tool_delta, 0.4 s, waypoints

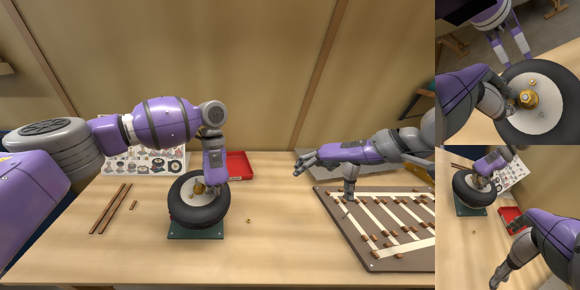R 266 290 252, 0 100 0, -71 0 71, 96, tips 15 -12 123, 23 106 124, 6 106 125, -10 40 66. L -21 362 301, -5 97 26, -20 -26 94, 7, tips 16 -34 124, 25 -60 126, 5 -53 125, -10 -42 56. Base. Head 0 34. Camera 1359, 0 56 83, 100 0 0

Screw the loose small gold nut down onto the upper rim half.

R500500500t500500500i500500500m501500500r500500500 L501501498500526404513t500503501i499494499m500487500r500501507 B500500500
